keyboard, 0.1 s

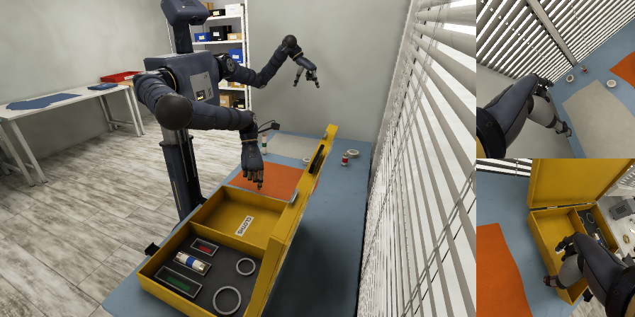R 37 501 741, -1 99 17, 12 17 -98, 41, tips 15 8 124, 15 85 125, 6 44 74, -10 40 66, -22 39 60. L 328 276 1234, 0 100 0, -84 0 54, 72, tips 15 12 123, 15 -106 124, 6 -44 75, -10 -40 66, -21 -39 60. Base. Camera 622, -3 48 88, 100 7 0

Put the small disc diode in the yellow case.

R> d16 f1 w18 q3 l2 L> x1
